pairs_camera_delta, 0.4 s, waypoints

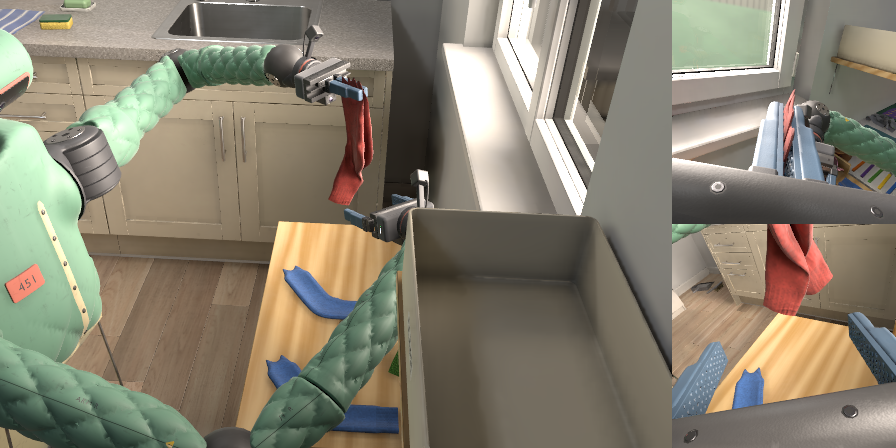R 73 -32 1336, -51 -25 83, 86 -27 44, 100. L 43 -248 1305, 71 38 -59, -70 45 -55, 4. Camera 933, 3 -83 -56

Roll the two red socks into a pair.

R: position x=+0 y=+0 z=+0 rotation rx=-0.6 ry=+0.2 rz=-0.4 | L: position x=+0 y=+1 z=+0 rotation rx=+0.2 ry=-0.1 rz=+0.6 grip=-4
